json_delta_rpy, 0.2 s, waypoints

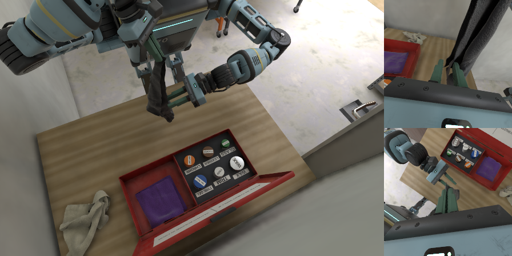R 402 -145 1242, 31 30 -90, 71 -70 0, 2. L 429 -131 1039, -12 -93 -34, -99 12 1, 23. Base. Camera 838 -279 1690, -38 24 -89, 44 90 5

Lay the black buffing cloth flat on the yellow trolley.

{"right": {"grip": 0.03}, "left": {"position": {"x": -1.1, "y": -8.9, "z": -3.0}}, "base": {"forward": 0.0, "left": -0.1, "turn_left": 0.0}}
